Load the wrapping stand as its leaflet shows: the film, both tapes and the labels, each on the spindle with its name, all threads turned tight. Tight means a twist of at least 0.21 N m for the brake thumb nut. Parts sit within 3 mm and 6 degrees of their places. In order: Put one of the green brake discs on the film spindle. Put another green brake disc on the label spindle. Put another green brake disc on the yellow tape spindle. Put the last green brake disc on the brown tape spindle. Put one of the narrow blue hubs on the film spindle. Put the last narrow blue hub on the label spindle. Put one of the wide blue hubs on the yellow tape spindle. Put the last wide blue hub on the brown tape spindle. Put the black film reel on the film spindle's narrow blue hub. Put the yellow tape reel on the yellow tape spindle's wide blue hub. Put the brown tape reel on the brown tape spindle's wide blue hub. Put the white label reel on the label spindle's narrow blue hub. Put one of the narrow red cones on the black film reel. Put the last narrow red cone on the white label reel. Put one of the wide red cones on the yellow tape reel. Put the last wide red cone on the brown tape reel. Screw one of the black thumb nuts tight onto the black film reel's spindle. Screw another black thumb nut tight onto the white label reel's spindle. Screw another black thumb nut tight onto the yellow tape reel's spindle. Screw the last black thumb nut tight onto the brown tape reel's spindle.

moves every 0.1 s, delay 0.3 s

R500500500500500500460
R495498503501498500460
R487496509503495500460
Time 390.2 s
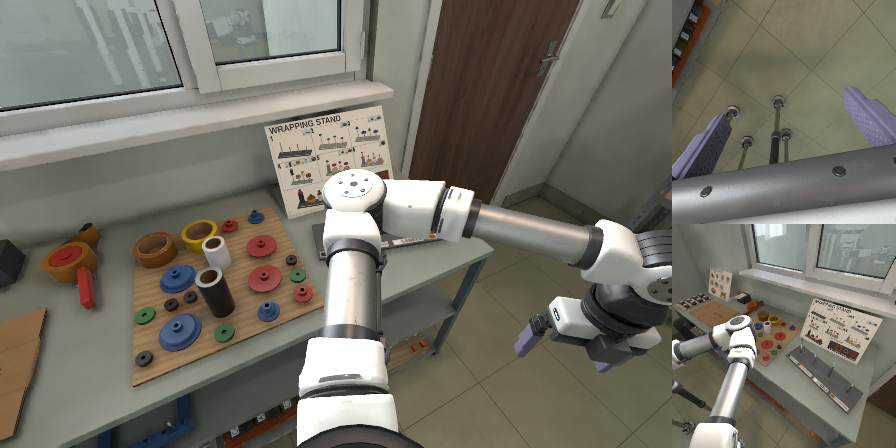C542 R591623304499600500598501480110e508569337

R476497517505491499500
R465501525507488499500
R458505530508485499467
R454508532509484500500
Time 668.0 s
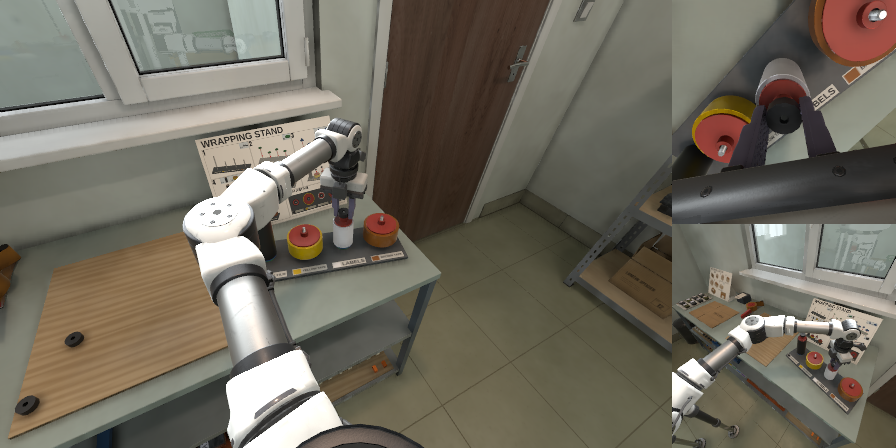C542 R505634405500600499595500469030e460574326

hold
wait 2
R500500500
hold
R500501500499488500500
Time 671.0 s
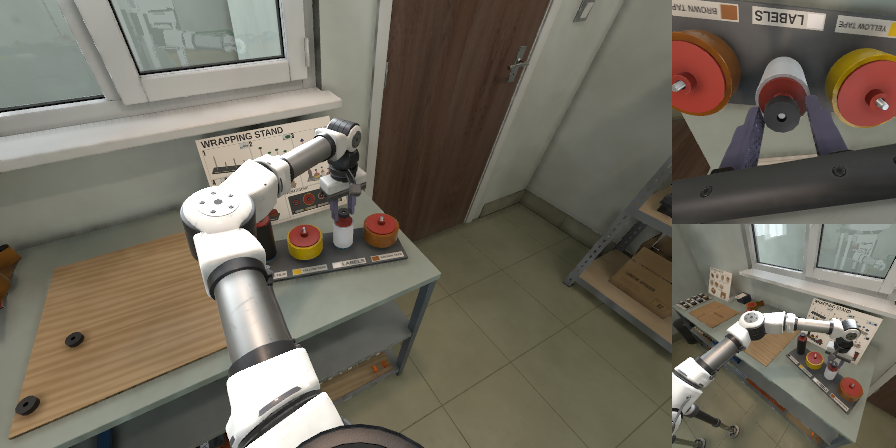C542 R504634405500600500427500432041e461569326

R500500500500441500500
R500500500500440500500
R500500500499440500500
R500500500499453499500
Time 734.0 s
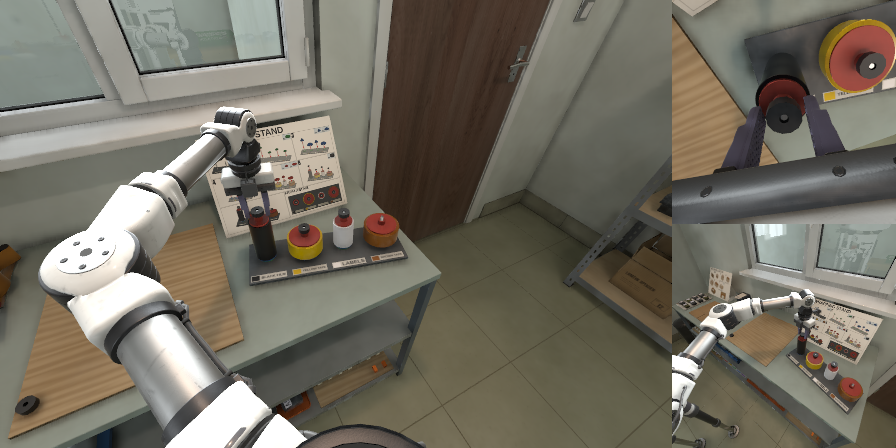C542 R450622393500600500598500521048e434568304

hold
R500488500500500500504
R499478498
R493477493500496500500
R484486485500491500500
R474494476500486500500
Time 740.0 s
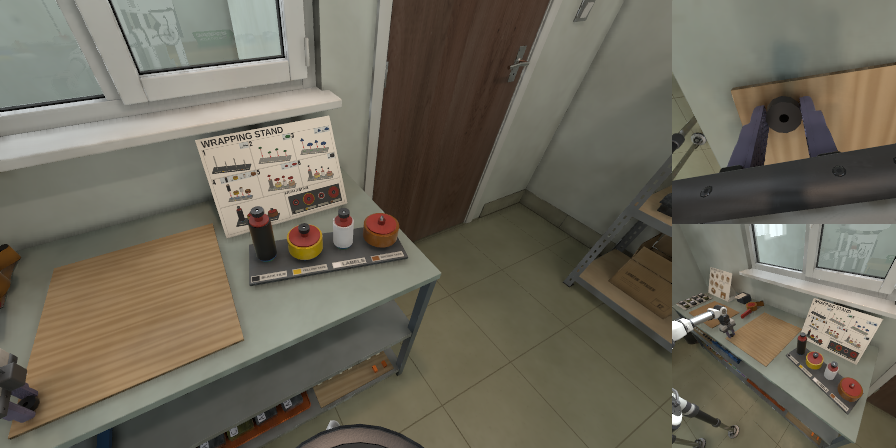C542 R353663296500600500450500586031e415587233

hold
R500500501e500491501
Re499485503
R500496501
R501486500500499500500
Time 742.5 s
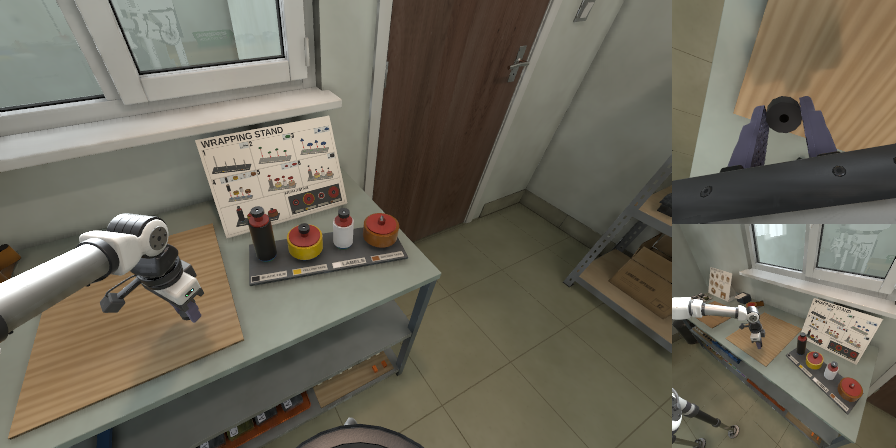C542 R428640336500600500410500543031e418551253

R551493530500489499500
R551493530500489500500
R551493530500488500500
R551494530500488499500
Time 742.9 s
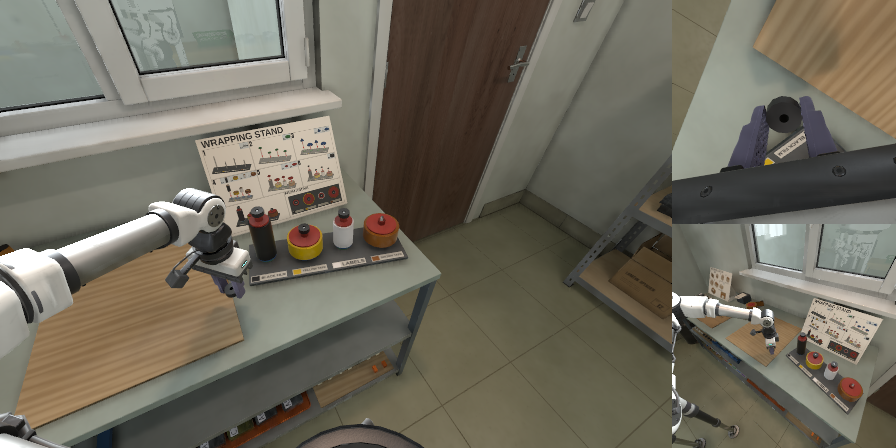C542 R448637348500600500404500528031e420553268

R550494531500488499500
R550494532500488500500
R550494532500488500500
R550495532501489500500
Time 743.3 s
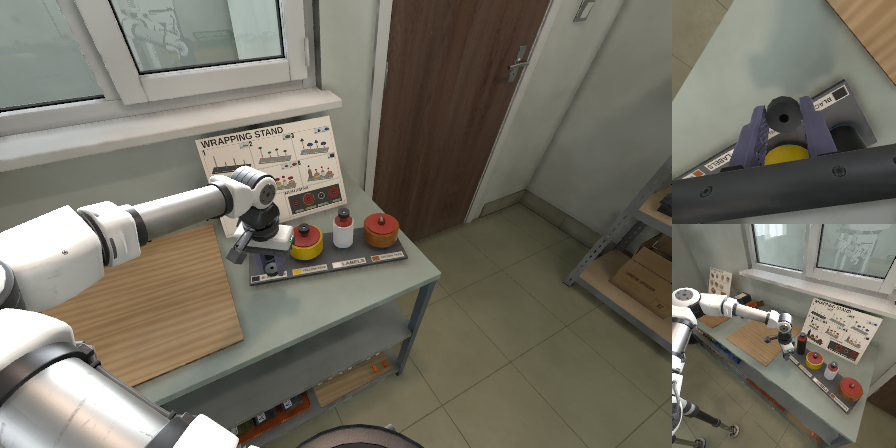C542 R469635360500600499401500512031e427551287

R549495533501489499500
R549495533500489499500
R549496534500488500500
R548497535500488500500
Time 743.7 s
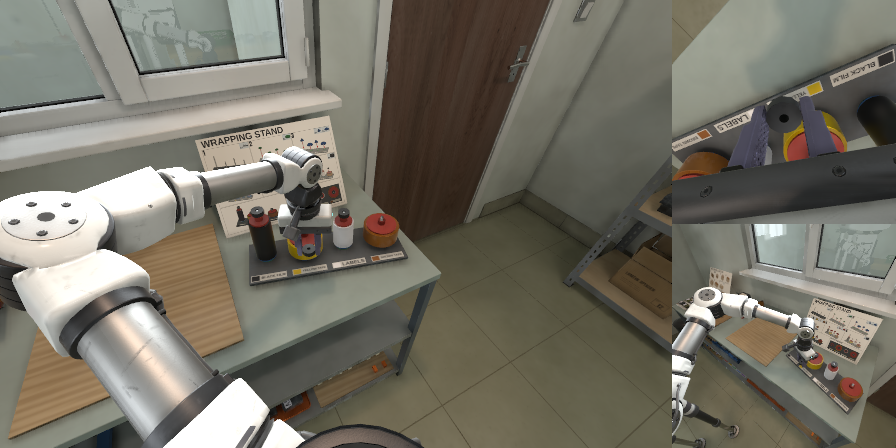C542 R488633373500600500400500495031e439551304

R547498536500488500500
R547498536500489499500
R546499537501489500500
R544500539501489500500
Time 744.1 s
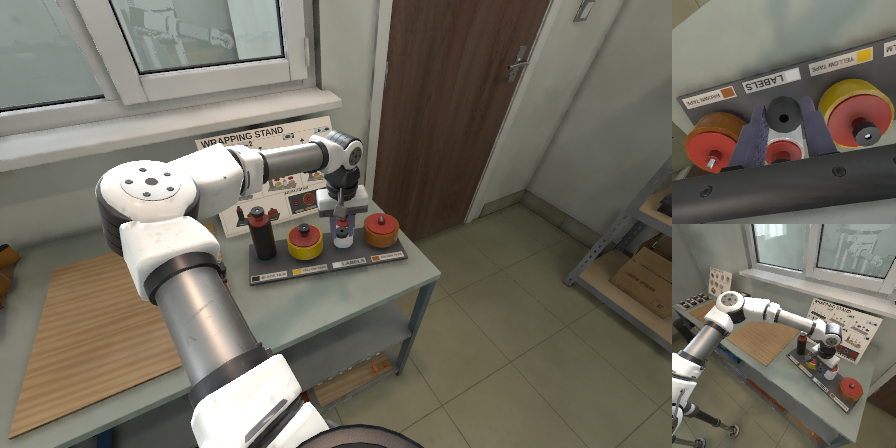C542 R507631387500600499402500479031e456554319

R539501537501489500500
R531502532500491500500
R520502523501494500500
R509501512
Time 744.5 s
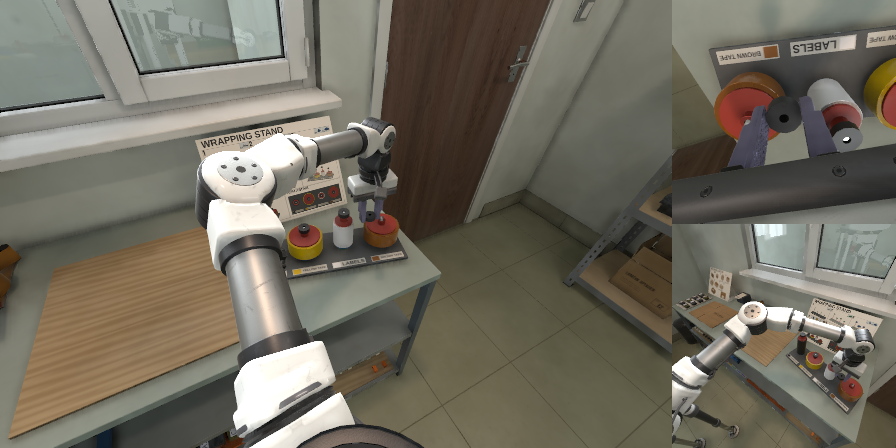C542 R526631403500600499407500464031e476559331

R502500504501499500500
hold
hold
R498509502
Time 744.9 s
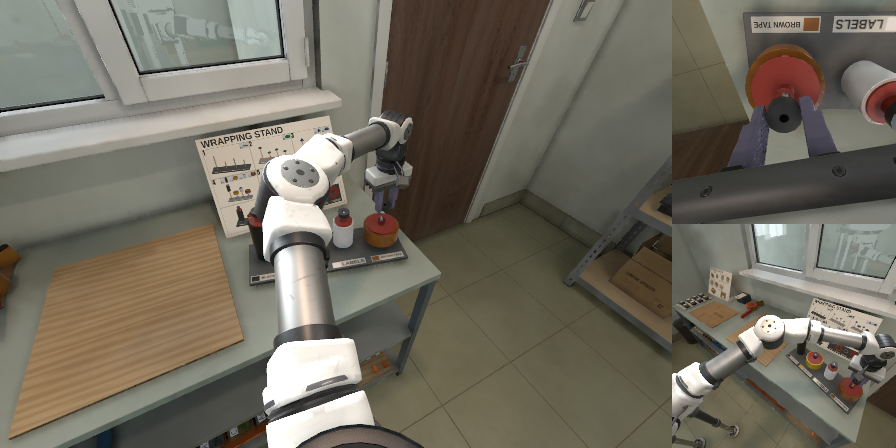C542 R533631410500600500410500457031e485562334

R497516503
R498520503
R499517501
R499515500
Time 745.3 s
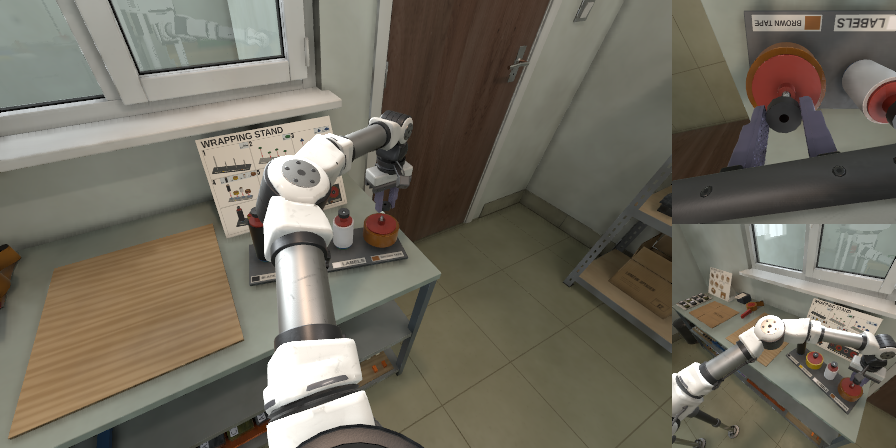C542 R532633411500600500410500457031e485564335

R499513500500503500500
R500508500500522500500
R500503500501542501500
R499502500501555500500
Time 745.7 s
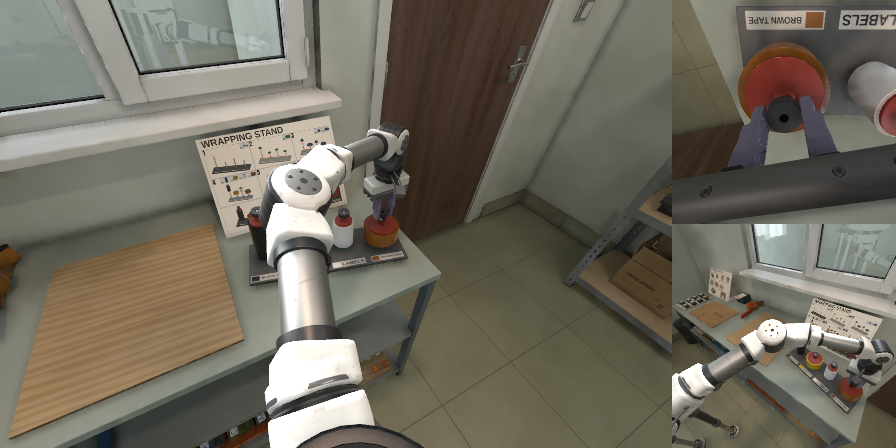C542 R532640411500600500410500457031e486567335

R499502500501558500500
R499502500501558500500
R499502500501558500500
R499502500501558500500
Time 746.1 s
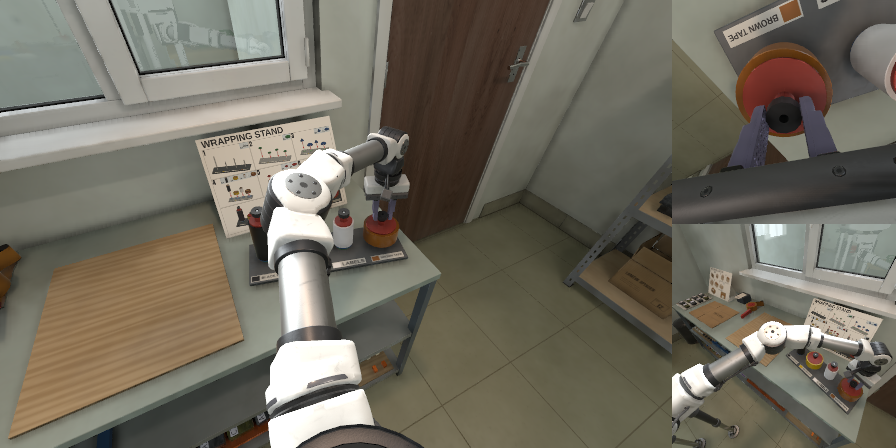C542 R532641411500600500401500513031e485569335

R499502500501558501500
R499502500501558501500
R499502500501558501500
R499501500501558500500
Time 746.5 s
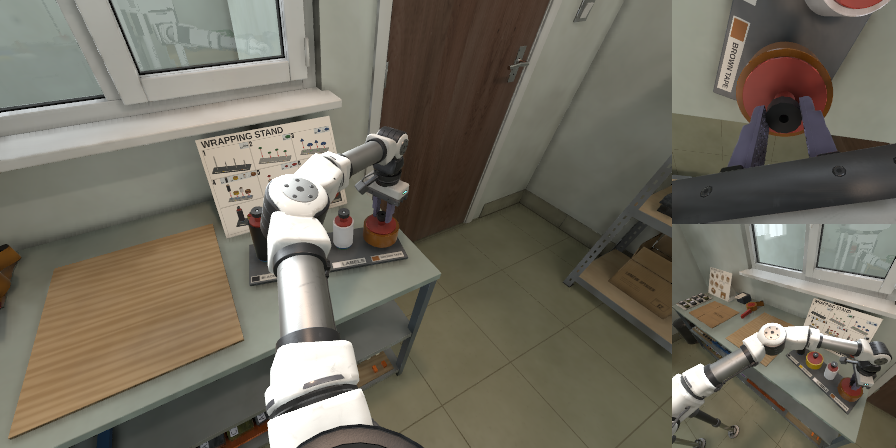C542 R532641411500600500439500580031e485571335

R499501500501558500500
R499501500501557500500
R499501500502557500500
R499501500502558500500
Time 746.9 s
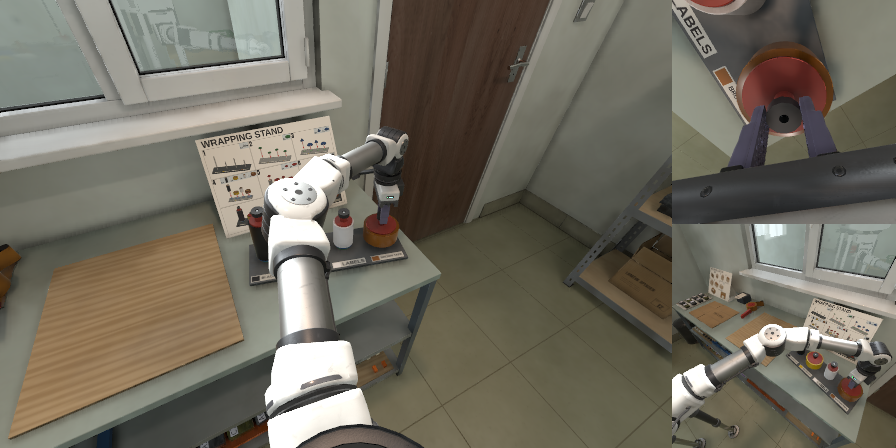C542 R532641411500600499514501599031e485572335

R499501500502558500500
R499501500501558500500
R499501500501558500500
R499501500501558500500
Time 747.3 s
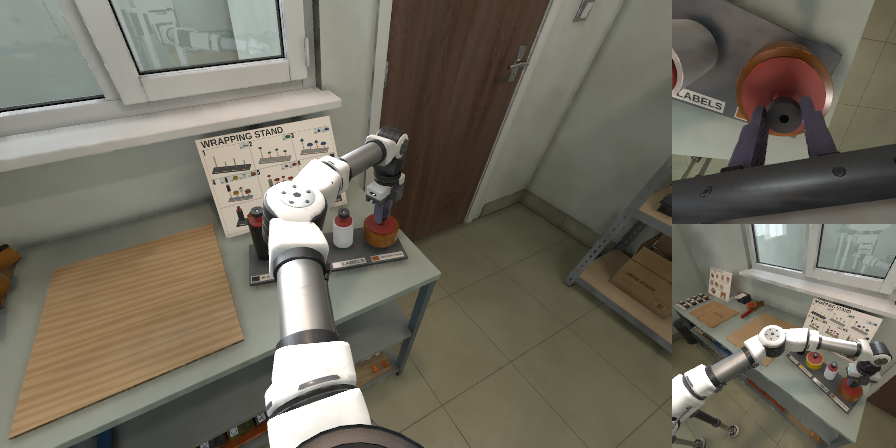C542 R532641411500600500580500560031e484574335

R499501500501554500500
R499501500501536500500
hold
R499501500500503500500
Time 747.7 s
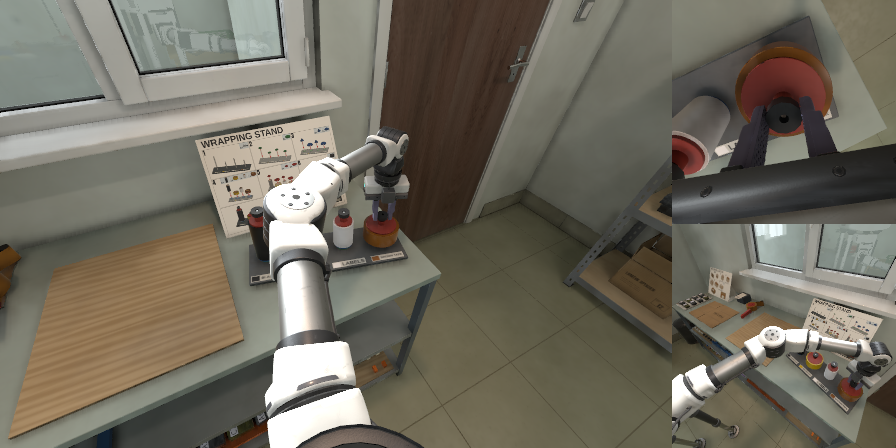C542 R532641411500600500599500485031e484575335

hold
hold
R499501500500500500510
hold
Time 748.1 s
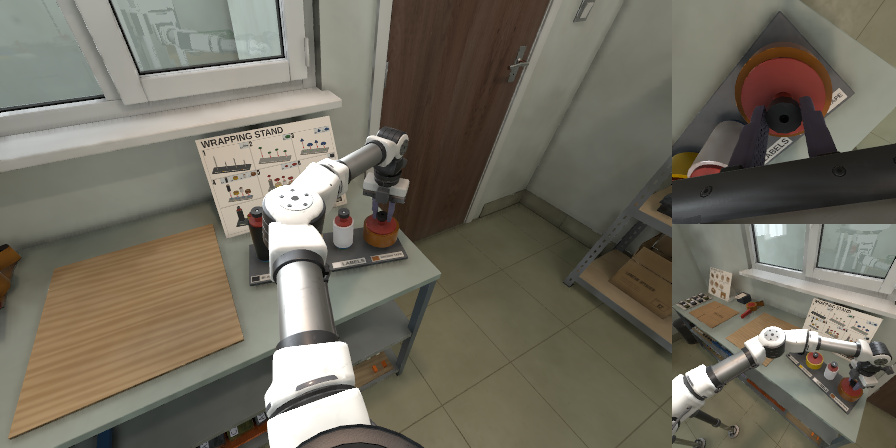C542 R532641411500600500593500464031e484575335

hold
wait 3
R500500500500488500500
R500500500500466500500
R500500500499448500500
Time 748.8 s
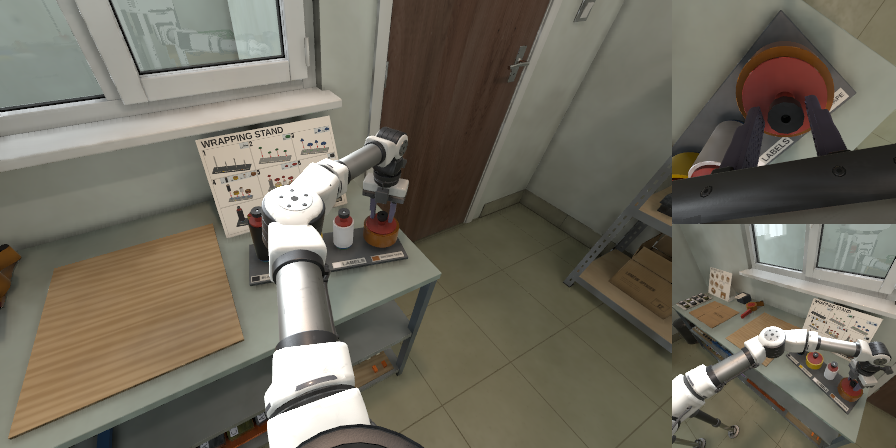C542 R532642411500600500593500464041e484575335

R500500500499442500500
R500500500499441500500
R500500500499440500500
R501499500499440499500
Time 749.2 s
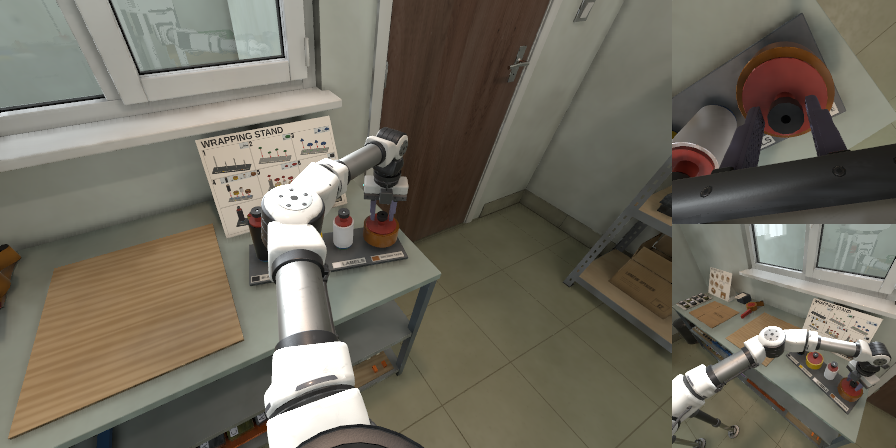C542 R532642411500600500599500512041e484574335

R501499500499440499500
R500500500499441500500
R500500500499441500500
R500500500500441500500
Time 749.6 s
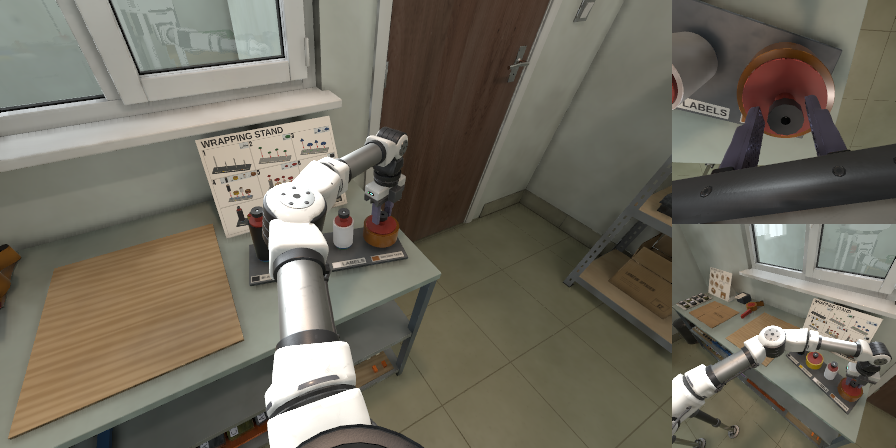C542 R532642411500600500558500581041e484573335

R500500500500440500500
R500500500499440500500
R501500500499440500500
R500500500499441500500
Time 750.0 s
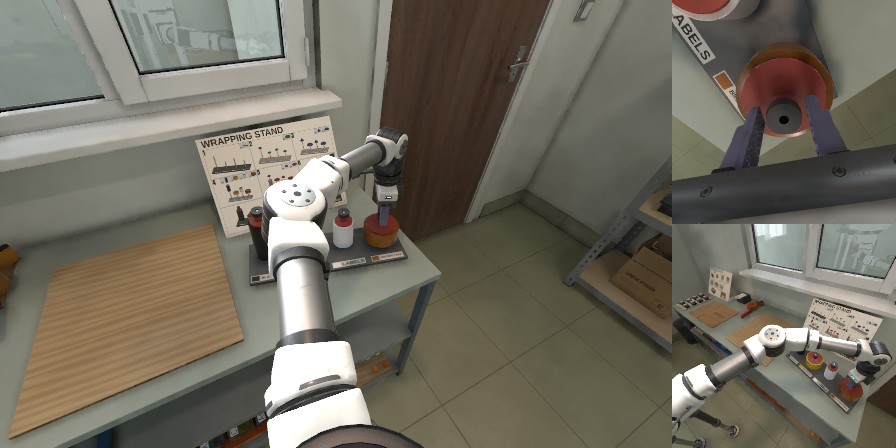C542 R532642411500600500481500598041e484572335

R500500500499441500500
R500499500499441499500
R500499500499440500500e502492499
R499500500499440500500
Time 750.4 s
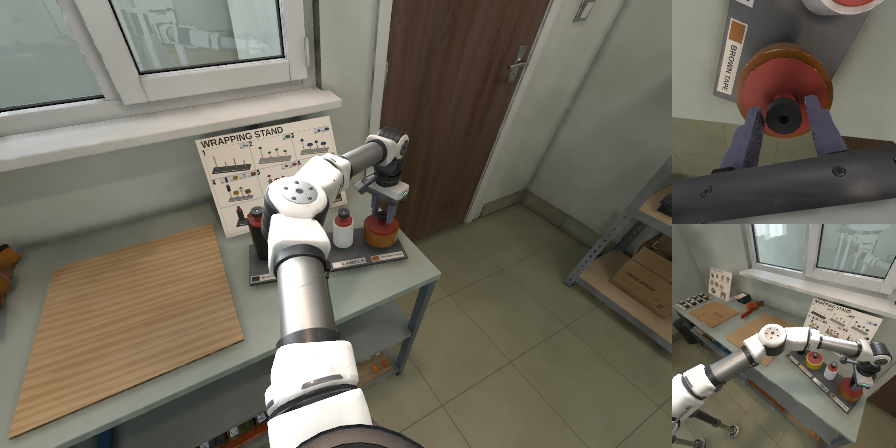C542 R532642411500600500415500552041e485571335

R500500500499440500500
R500500500499441500500
R500499500499441500500
R500500500499441500500
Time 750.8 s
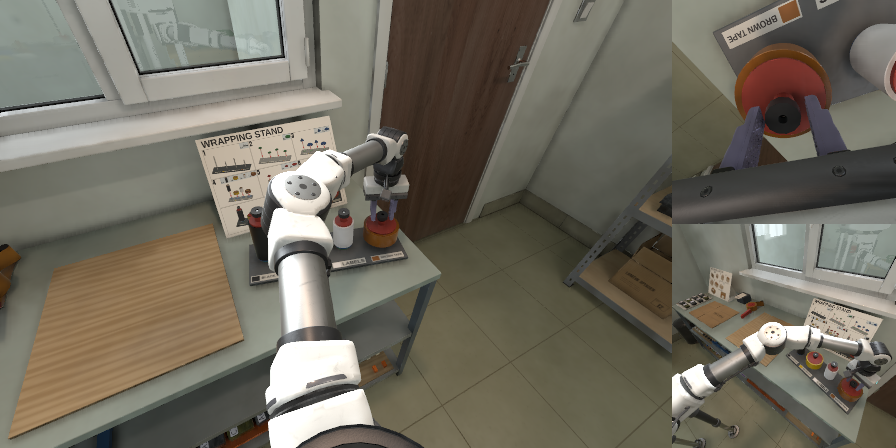C542 R532642411500600500404500473041e486568335

R500500500499440500500
R500500500499440500500
R501500500499440500500
R501500500499441500500
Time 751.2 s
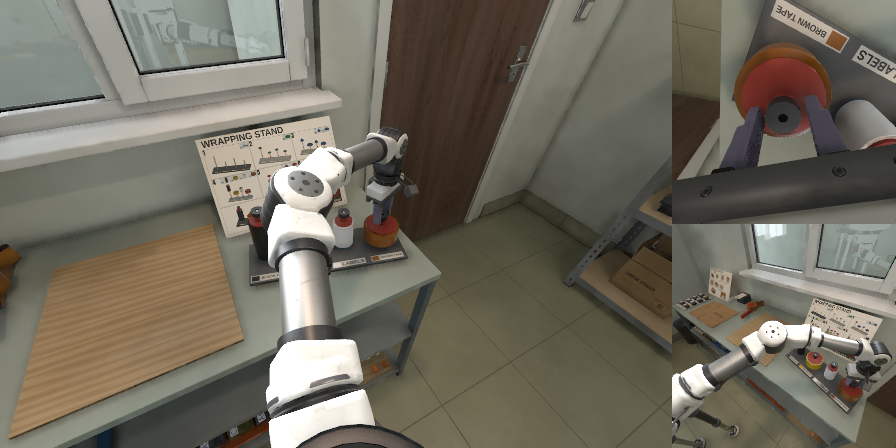C542 R532641411500600500454500411041e486566335

R500500500499441500500
R500500500499453500500
R500500500500475500500
R500500500500492500500
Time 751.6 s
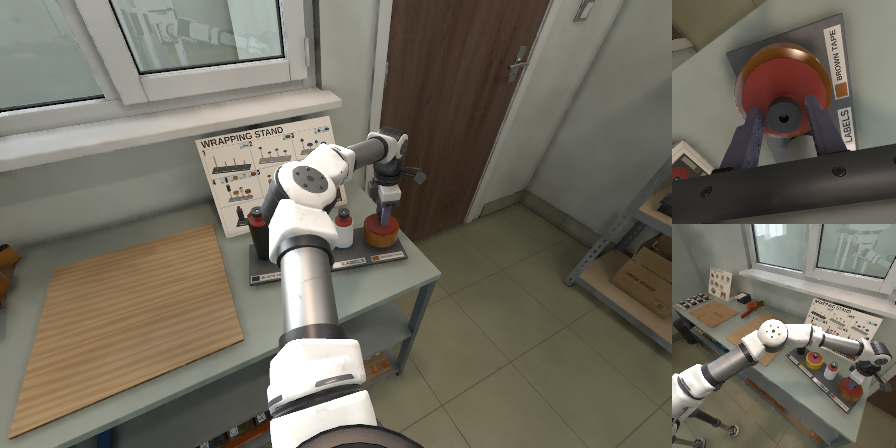C542 R532641411500600500534500406041e487564335

hold
R500500500500500500492
hold
hold
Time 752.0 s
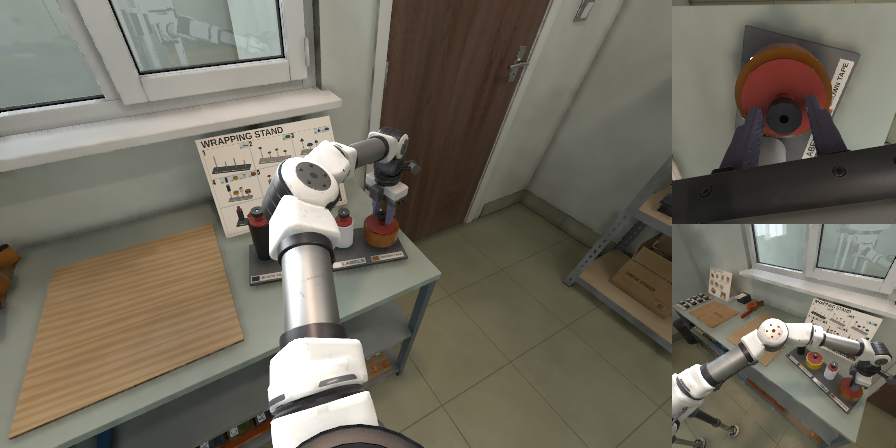C542 R532641411500600500563500422041e488563335

hold
hold
R500500500500500500492
hold
R500500500500500500492
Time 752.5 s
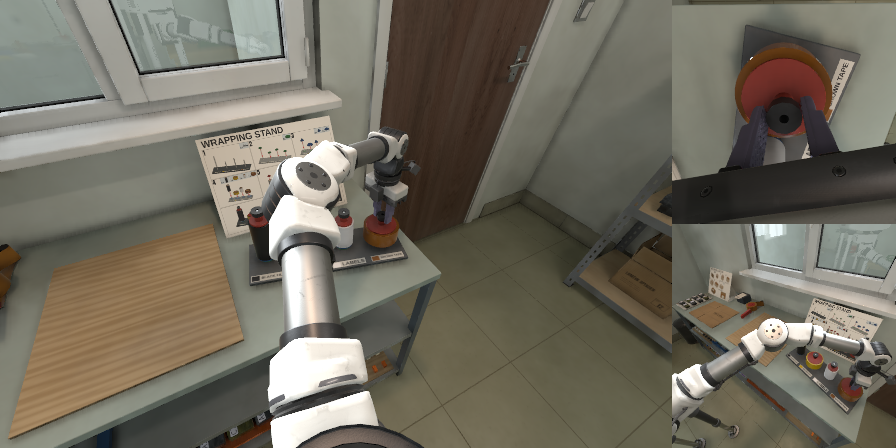C542 R532641411500600500563500422033e488563335

R500500500500513500500
R500500500500534500500
R499500500501552500500
R499500500501558500500
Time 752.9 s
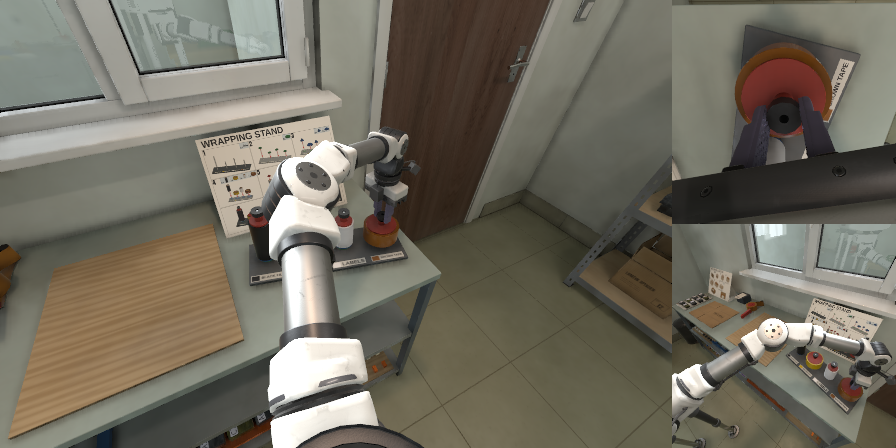C542 R532641411500600500558500419029e488563335

R499500500501559500500
R499500500502560500500
R499500500502560500500
R499500500502560500500
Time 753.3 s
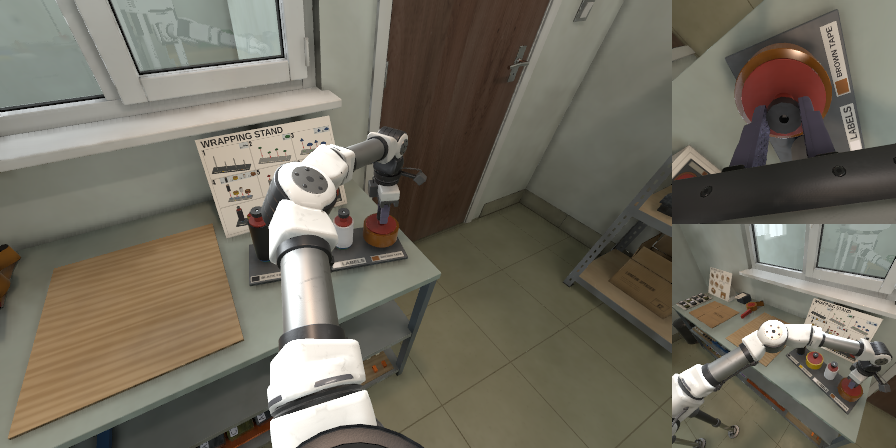C542 R532641411500600499487499401029e487566335

R499500500502559500500
R499500500502559500500
R499500500502560499500
R499500500501560499500
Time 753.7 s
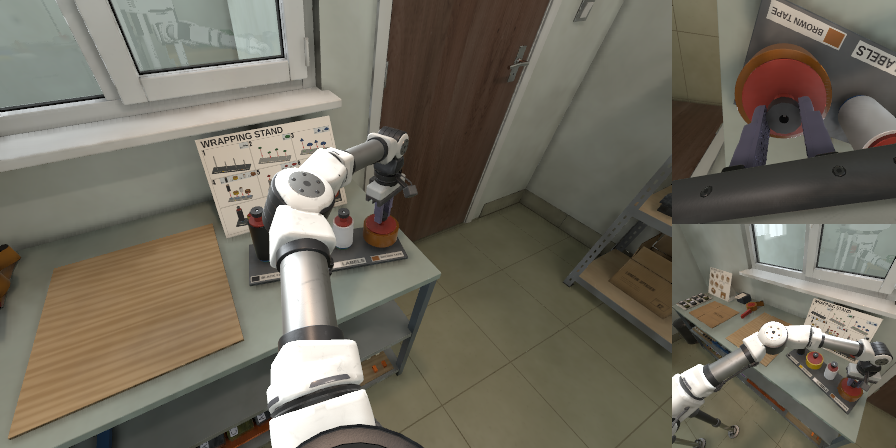C542 R532641411499600499419499442029e486568335

R499500500501560499500
R499500500501559500500
R499500500501559500500
R499500500501559500500
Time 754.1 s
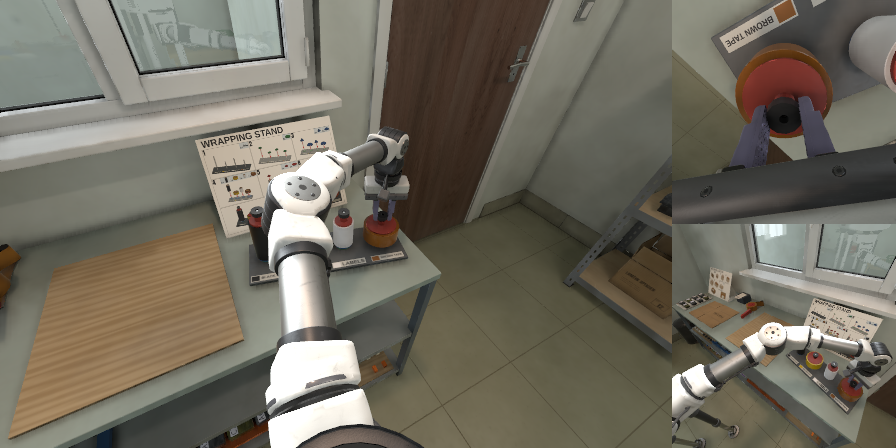C542 R532641411500600499402500521029e485570335

R499500500501560500500
R499500500501560499500
R499500500501560499500
R499500500502559500500
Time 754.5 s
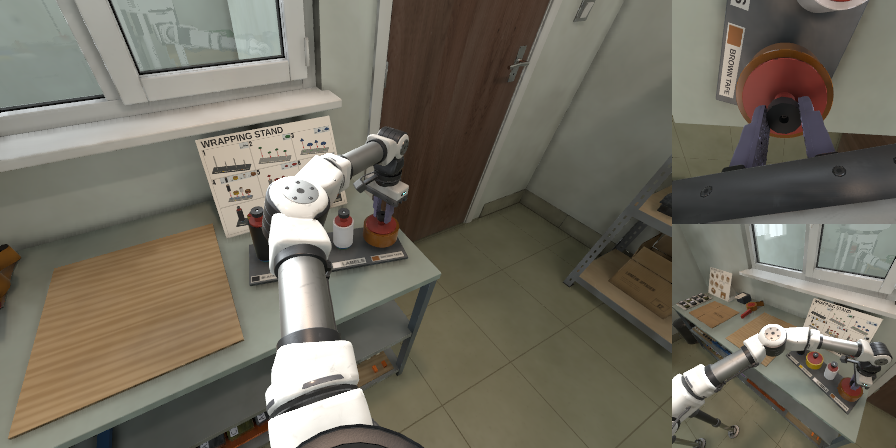C542 R532642411500600499448500585029e485572335

R499500500502559500500
R499500500502560500500
R499500500502560500500
R499500500502560500500
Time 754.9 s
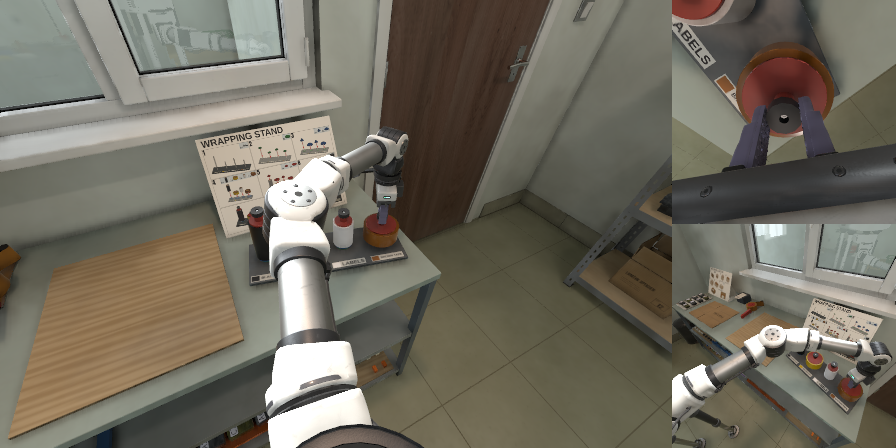C542 R532642411500600499527501596029e485573335

R499500500501559500500
R499500500501560500500
R499500500501560499500
R499500500501560499500
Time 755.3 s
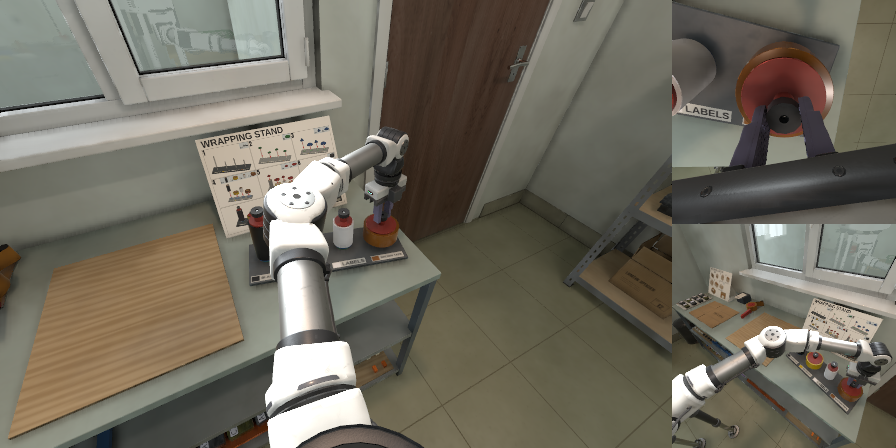C542 R532642411499600499589501545029e484574335

R499500500501547499500
R499500500501525499500
hold
hold
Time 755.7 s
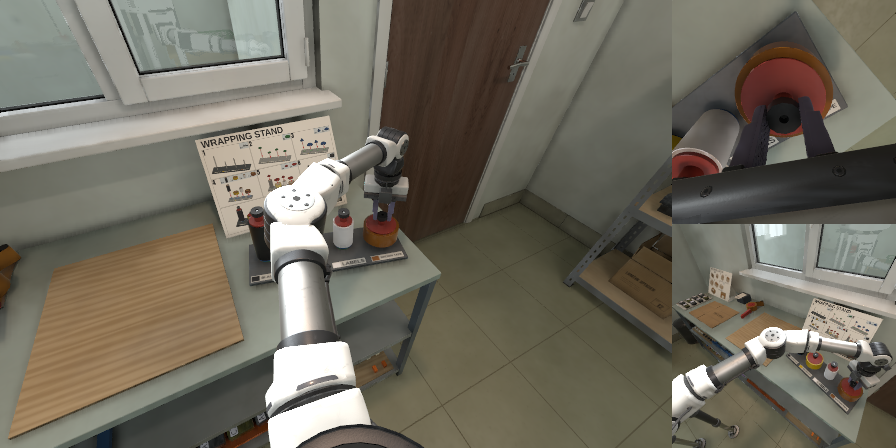C542 R532642411500600499595500470029e484575335

hold
R499500500500500500512
hold
hold
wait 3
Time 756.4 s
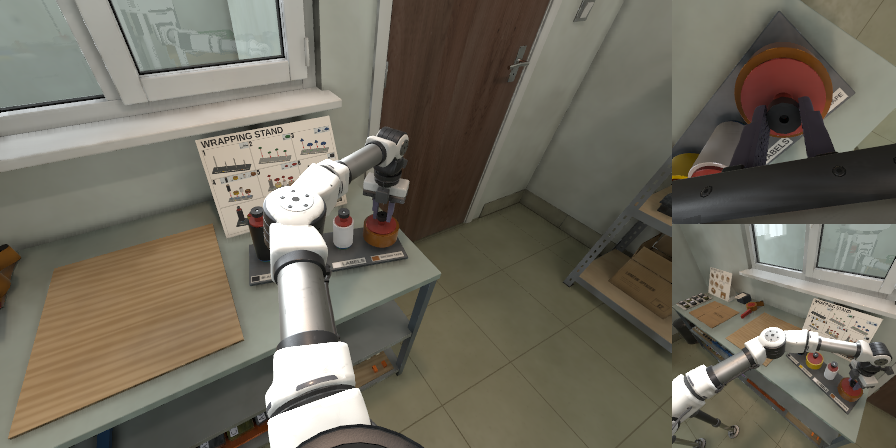C542 R532642411500600499593500463029e484575335

R500500500500487500500
R500500500500466500500
R500500500500448500500
R500500500499441500500
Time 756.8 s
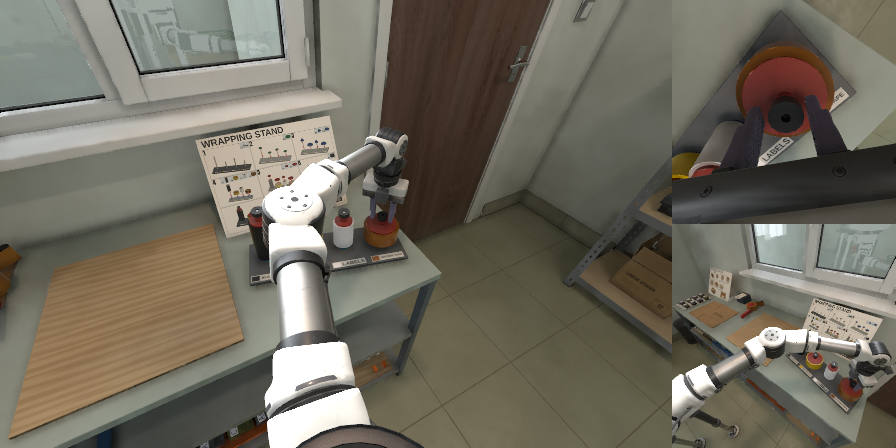C542 R532642411500600500593500464041e484575335

R500500500499440500500
R500500500499441499500
R501500499499441499500
R500500500499440500500
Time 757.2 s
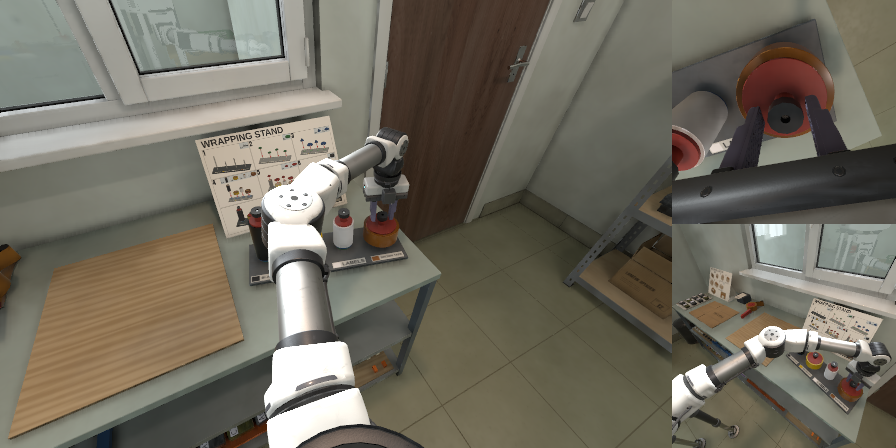C542 R532642411500600500595500532041e484574335

R500500500499440500500
R500500500499441500500
R500500500499441500500e501494499
R501499500499441500500
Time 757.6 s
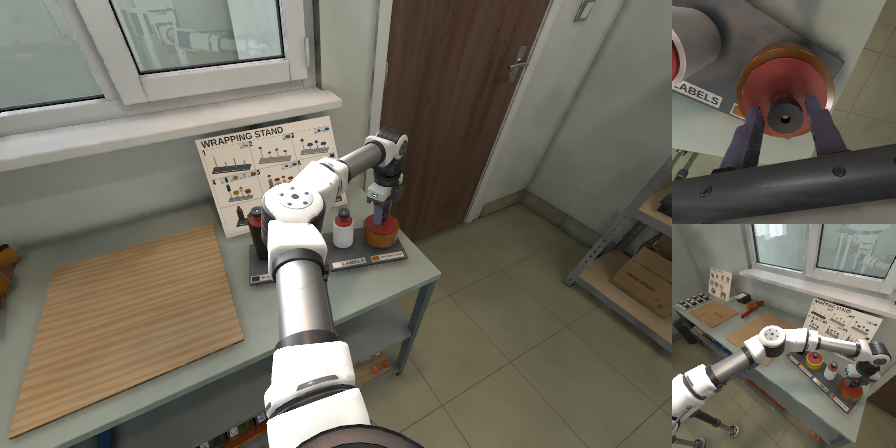C542 R532642411500600500540500591041e484574335

R500499500500440500500
R500500500500440500500
R499500500499440500500
R501500500499441499500
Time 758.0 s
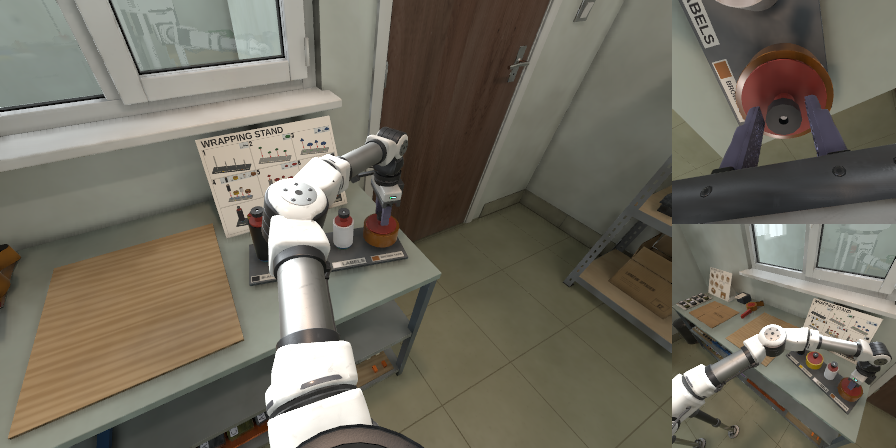C542 R532641411500600499461500592041e485571335

R500500500499441499500
R500500500499441500500
R500500500499440500500
R501500500499440500500
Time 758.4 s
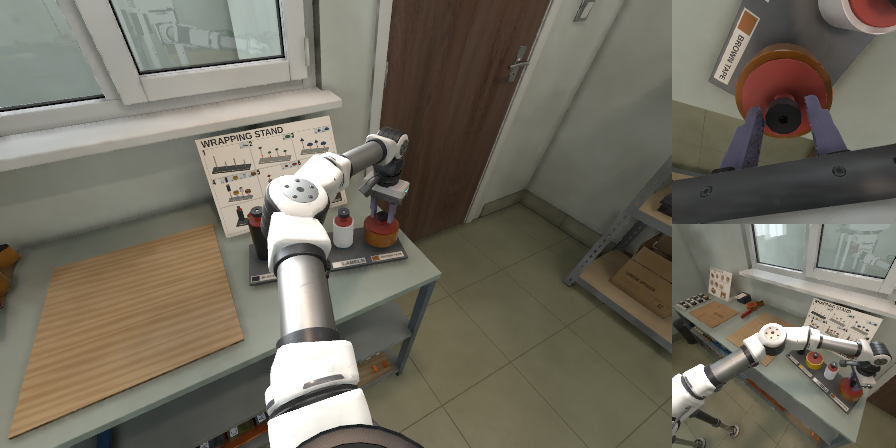C542 R532642411500600500406500534041e485570335

R499500500499440500500
R500500500499441500500
R500500500499441500500
R500500500499441500500
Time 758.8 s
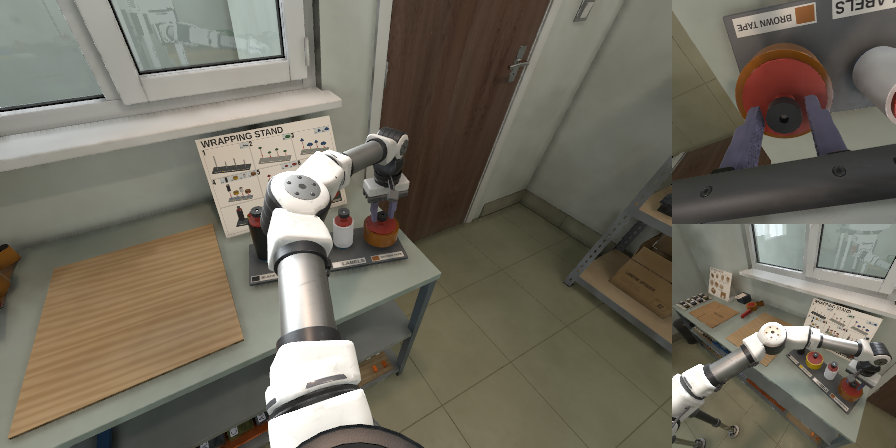C542 R532642411500600500411500454041e485568335

R500500500499440500500
R500500500499440500500
R501500500499440500500
R500500500499441500500
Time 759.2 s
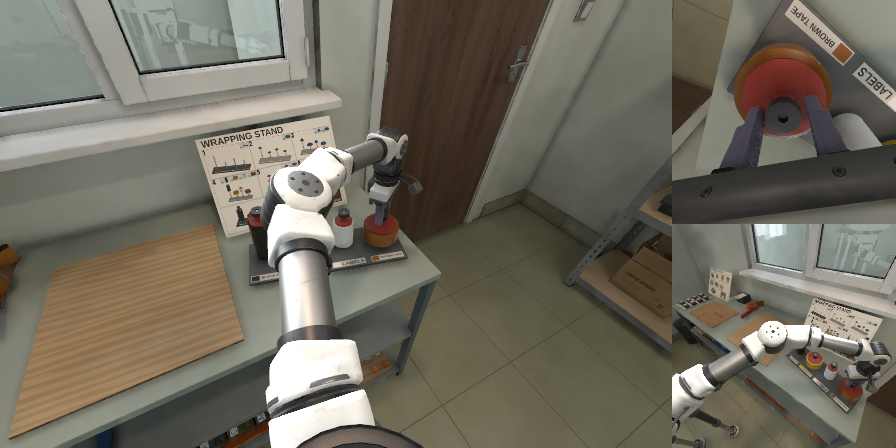C542 R532642411500600500473500404041e486566335

R500500500499453500500
R500500500500475500500
hold
hold
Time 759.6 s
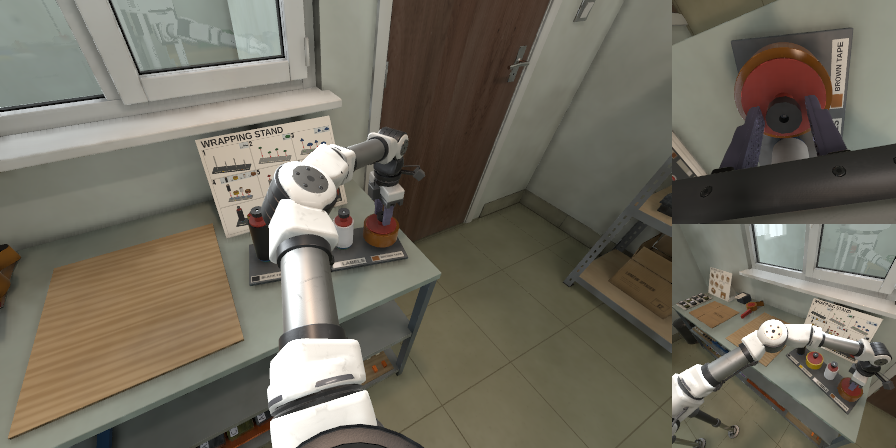C542 R532642411500600500552500414041e487564335

R500500500500500500492
R500500500
hold
hold
R500500500500500500492
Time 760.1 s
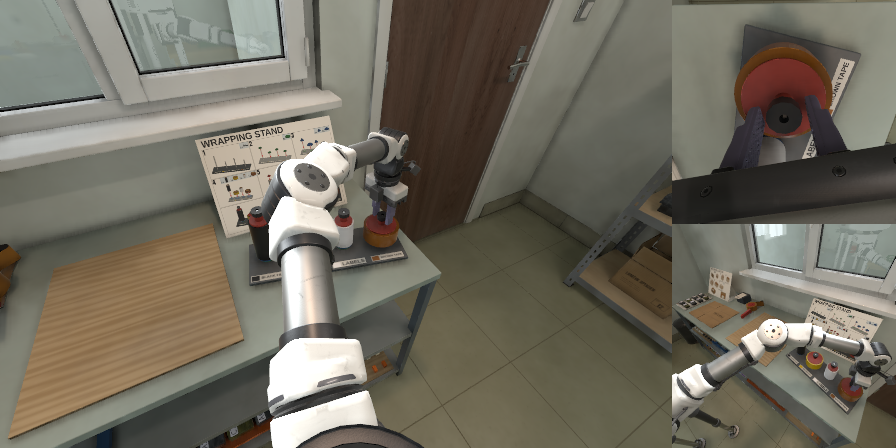C542 R532642411500600500563500422041e487564335

hold
hold
hold
R500500500500512500492
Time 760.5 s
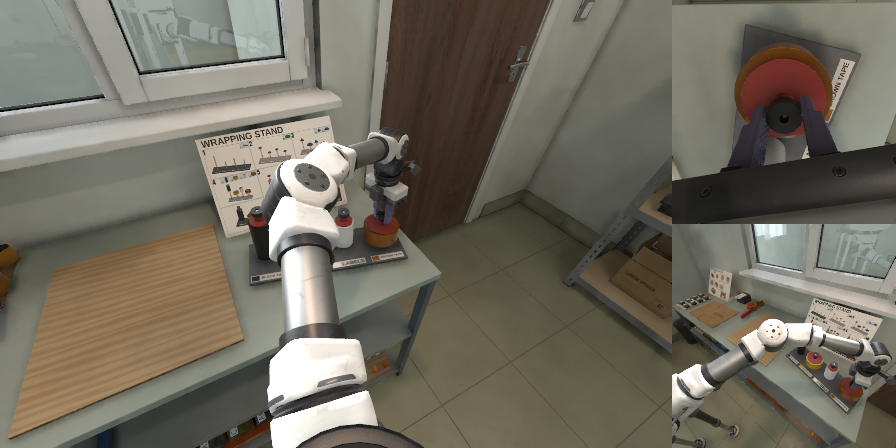C542 R532642411500600500563500422031e487564335

R500500500500534500500
R500500500501552500500
R500500500501559500500
R500500500501560500500
R500500500501560500500
